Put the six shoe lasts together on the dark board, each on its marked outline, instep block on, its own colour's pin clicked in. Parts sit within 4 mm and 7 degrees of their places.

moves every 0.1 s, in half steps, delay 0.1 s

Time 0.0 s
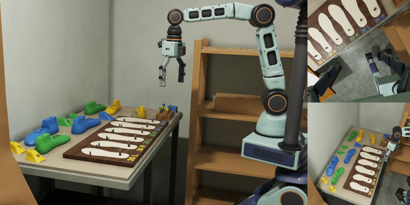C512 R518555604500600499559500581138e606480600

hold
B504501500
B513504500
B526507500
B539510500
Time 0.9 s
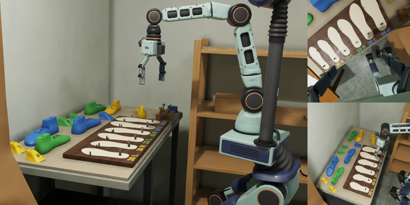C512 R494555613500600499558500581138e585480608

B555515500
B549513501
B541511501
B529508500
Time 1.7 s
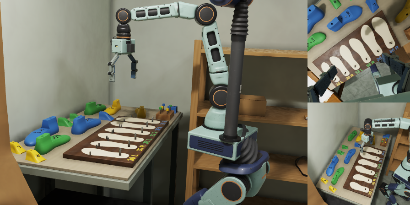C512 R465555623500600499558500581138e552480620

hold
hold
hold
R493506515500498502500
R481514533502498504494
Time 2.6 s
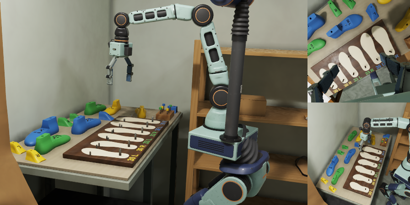C512 R458560636496600501555501583126e548481623

R446542598505492512500
R446540598505492512495
R444542598507492511500
R444542598507492511494
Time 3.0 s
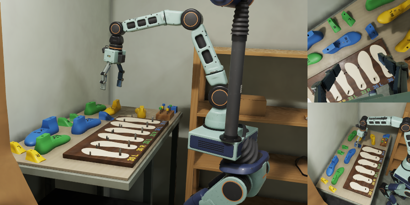C512 R447570657488599503550503587117e538486630

R444542598507492513500
R444542600507492513495
R444542598507492513500
R444542598507492513495
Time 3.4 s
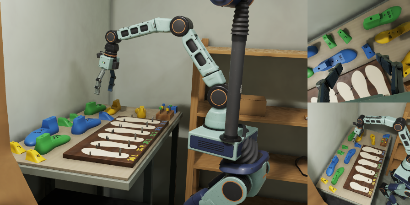C512 R435579679481598507544502590106e528494640

R444540600507492513500
R446540596507492511496
R451536584507494511500
R458530571505496508500
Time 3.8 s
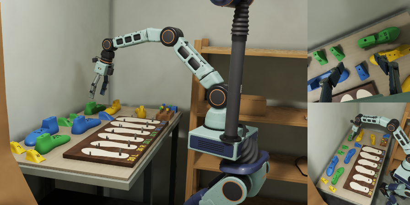C512 R423588701473596510539501592097e518507652

R470520550505496506500
R481512531504498504500
R491502511
hold
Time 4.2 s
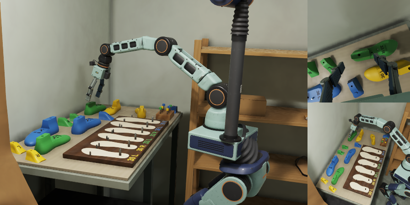C512 R416593712469594512536500593097e513518658

R500500500
hold
R500502502
R496516504
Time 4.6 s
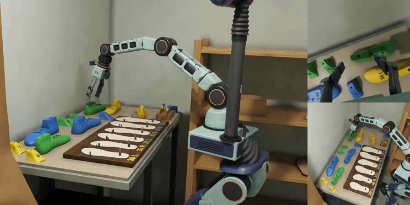C512 R416593713469594512536500593097e513518659

R489530507
R485540509500500502500
R485540507
R488534505
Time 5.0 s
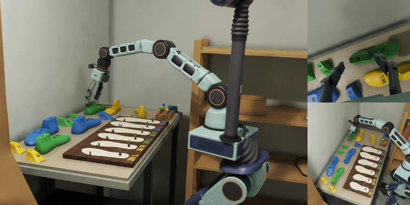C512 R414599714468594512536500593097e511521660

R492524503500500500460
R496512502500500500460
R498504502500500500460
R498502500500500500460
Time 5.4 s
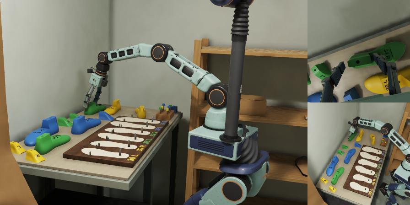C512 R413605715468594512536500593090e509525661

R500500500500500500460
R500500500500500500490
R500500500500500500490
R500500500500500500490
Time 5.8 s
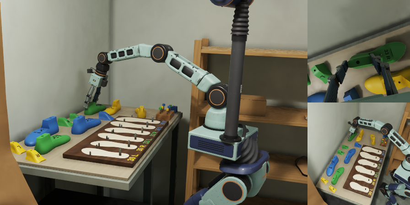C512 R412605715468594512536500593074e509526661

R500498500
R500480498500498500500
R505460492502494498500
R527438470502478494500
R549434438503462490500
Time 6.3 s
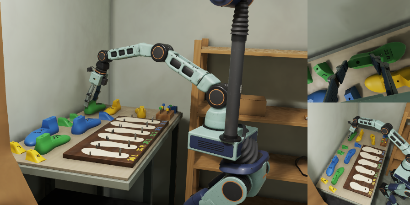C512 R413601714468594511534500594074e510524661

R567450417503456490500
R576472404503452490500
R580488400501450490500
R580494400499452490500
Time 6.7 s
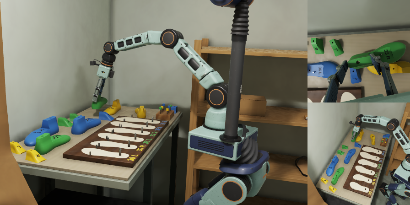C512 R426591698471596503503497600074e522506655

R580496400499452492500
R581496398499450494500
R581496398498450496500
R579498400496452496500
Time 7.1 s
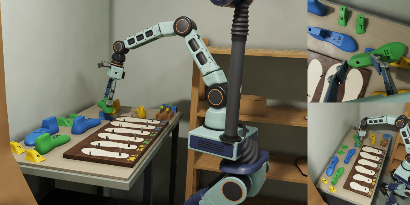C512 R443590676476597493466499594074e536493648

R581496398496452496500
R581496398496450498500
R579496400496452502500
R580496400494452501500
